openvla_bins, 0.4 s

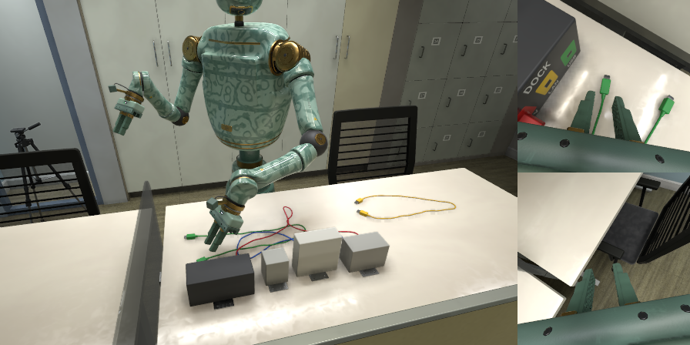R -533 -159 1153, -38 92 -8, -80 -28 52, 27. L -143 215 908, -48 87 14, -52 -41 75, 26. Base. Camera 685, 0 -88 -48

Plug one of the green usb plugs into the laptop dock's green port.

128 128 128 128 128 128 64 112 154 135 128 127 127 61 128 128 128
